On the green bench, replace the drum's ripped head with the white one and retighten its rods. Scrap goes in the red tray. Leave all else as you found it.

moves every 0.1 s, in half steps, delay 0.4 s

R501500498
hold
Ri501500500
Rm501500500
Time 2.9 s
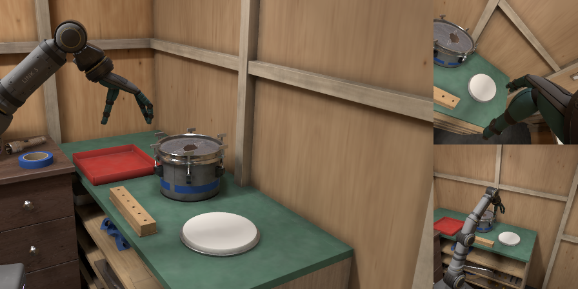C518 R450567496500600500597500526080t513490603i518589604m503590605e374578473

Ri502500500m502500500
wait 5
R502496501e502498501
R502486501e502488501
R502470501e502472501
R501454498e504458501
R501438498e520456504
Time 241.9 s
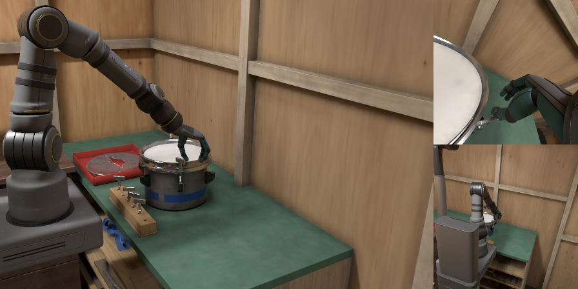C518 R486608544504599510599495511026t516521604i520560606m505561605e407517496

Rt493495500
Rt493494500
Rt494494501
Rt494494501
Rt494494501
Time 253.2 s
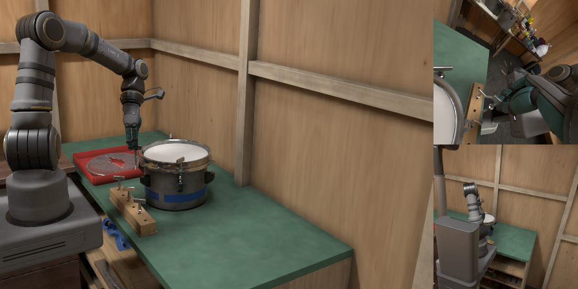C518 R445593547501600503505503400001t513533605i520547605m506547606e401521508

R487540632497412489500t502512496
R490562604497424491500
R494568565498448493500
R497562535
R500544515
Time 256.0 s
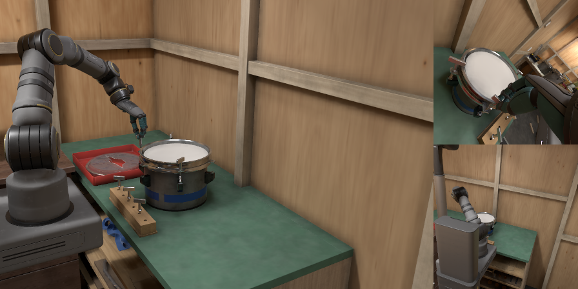C518 R441606583507600501576495436001t513533605i520547605m506546606e393533527

Rt501509497i499496499m499495498
Rt500503499i500499499m500498499
Rt500499500i500501500m500501500
Rt500499500
Rt500499500i500502500m500502500
Rt500498500i500503500m500503500
Rt500494500i500506500m500506500
Rt500490499i500510500m500510500
Rt500489499i500510500m499510500
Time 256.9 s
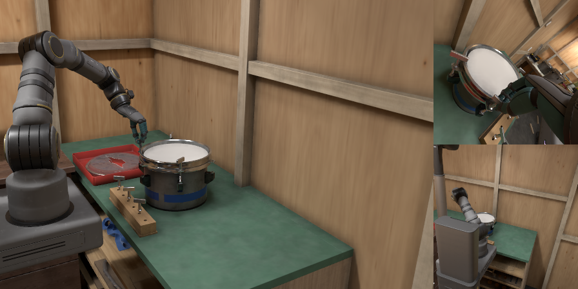C518 R441608583508600500576494436005t513530605i520548605m506548606e393534528

Ri500506500
hold
Rt500499500
R506500500502498501500
R528496505504494499500
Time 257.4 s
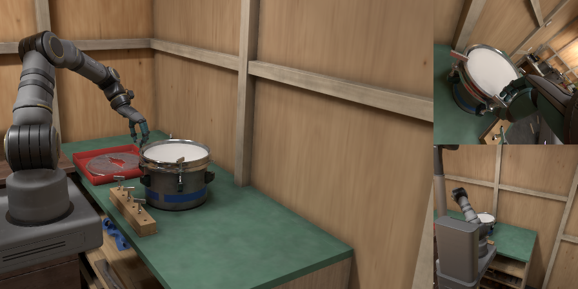C518 R441608583508600500576494436028t513519604i520560605m506560606e393534528

R553494506506490496500
R564494491506486496500
R555496472503484497500
R528498452503484499500
R498500447500484500500
R465500464500484500500t499503500
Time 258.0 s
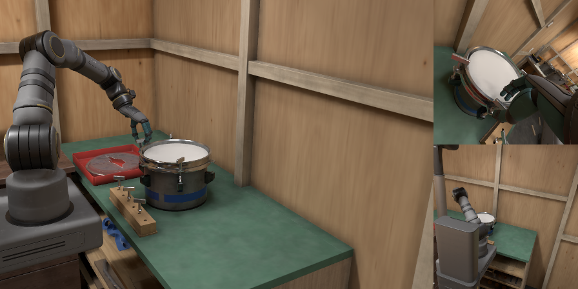C518 R446608584509600503578495438029t513518604i520560605m505561606e394533528

R447500489500484500500t498502500
R452500524500482500500t497501500
R472500548500484500500t497499500
R506500554500484500500t498498500
R535500547500484500500t500497500
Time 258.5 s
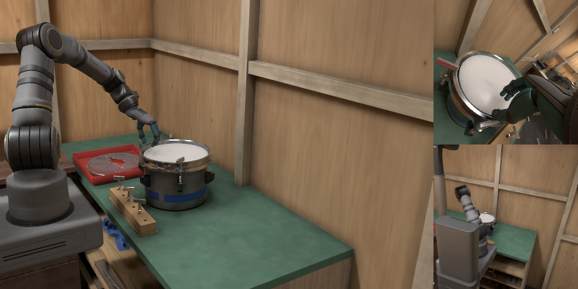C518 R448607576509599505585495447028t515519605i520560605m505561606e394527520

R553500519500482500500t501497500
R558500489500484500500t503498500
R540500460500484500500t504501500
R513500445500484500500
R477500453500484500500t501504500
